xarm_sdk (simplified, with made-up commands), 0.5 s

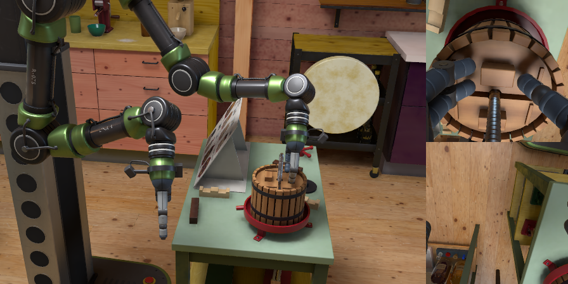R 338 -300 188, 0 0 -100, -26 97 1, 126, tips 0 -75 146, 12 74 147, -12 74 147. L 634 -16 174, -1 1 -100, 5 -100 -1, 40, tips 0 28 145, 12 -28 147, -12 -28 147. Base. Camera 606 -1233 856, -14 89 -44, 99 17 2
right.set_servo_cartesian([338.4, -299.9, 188.1, 179.7, -0.1, -165.1])
right.set_gripper_position(850)
right.move_thumb(0.0, -74.9, 145.6)
right.move_index(11.5, 73.7, 146.7)
right.move_middle(-11.5, 73.7, 146.7)
left.set_servo_cartesian([634.0, -16.5, 173.8, -179.4, 0.5, 2.9])
left.set_gripper_position(266)
left.move_thumb(0.0, 28.3, 145.0)
left.move_index(11.5, -28.4, 146.6)
left.move_middle(-11.5, -28.2, 146.7)
base.move(0.0, 0.0, 0.0)

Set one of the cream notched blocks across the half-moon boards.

right.set_servo_cartesian([338.0, -299.8, 188.3, 179.8, -0.1, -165.1])
right.move_index(11.5, 73.6, 146.8)
right.move_middle(-11.5, 73.6, 146.8)
left.set_servo_cartesian([645.4, 16.3, 210.5, -179.1, 1.8, 15.8])
left.set_gripper_position(647)
left.move_thumb(0.0, 60.4, 145.2)
left.move_index(11.5, -59.7, 146.8)
left.move_middle(-11.5, -59.4, 146.9)
base.move(0.0, 0.1, 0.0)
